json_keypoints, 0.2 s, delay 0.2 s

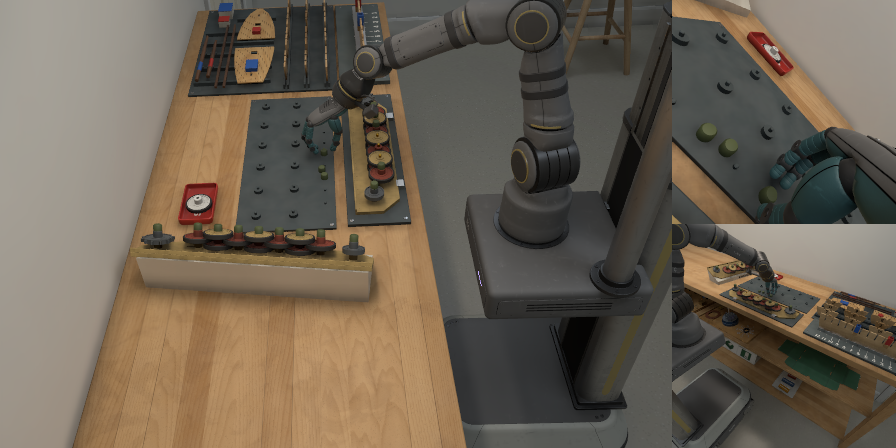R 478 -148 846, 0 0 -100, 100 2 0, 24, tips 12 21 105, 21 57 105, 5 58 106. Base. Camera 427 983 1673, 2 -73 -68, -100 0 -4
{"arm": {"points": [478.7, -148.4, 965.6, 456.6, -148.7, 845.7, 500.3, -147.8, 845.6], "thumb": [12.4, 21.0, 104.5], "index": [20.5, 57.1, 105.4], "middle": [5.1, 57.7, 105.7]}, "base": [0.0, 0.0, 0.000]}

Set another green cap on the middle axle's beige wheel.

{"arm": {"points": [478.8, -149.2, 958.6, 456.6, -149.3, 838.7, 500.6, -148.4, 838.6], "thumb": [12.5, 20.8, 104.6], "index": [20.5, 56.6, 105.3], "middle": [5.1, 57.8, 105.7]}, "base": [0.1, 0.1, 0.000]}
